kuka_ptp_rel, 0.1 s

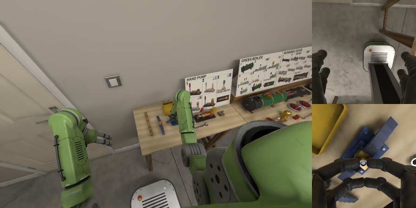R joints 14 -4 41 72 127 139 -109, 489 -301 48, 1 0 -100, -75 -66 0, 9, tips 19 -13 130, 18 12 130, -18 7 129, -18 -5 129. L joints 4 -46 96 66 110 159 -164, 402 221 173, 0 0 -100, 0 -100 0, 126, tips 18 74 147, 18 -74 147, -18 -74 147, -18 74 147. Torso joints 810. Base. Camera 106 -23 772, 61 -19 -77, -30 -95 0

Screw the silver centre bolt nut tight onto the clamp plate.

R: PTP_REL {A1 -0.30, A2 1.62, A3 -2.44, A4 1.08, A5 -0.36, A6 0.36, A7 12.63}
R: GRIP(0.0)
R: SET_thumb({thumb_x 0.0, thumb_y 1.6, thumb_z 0.6})
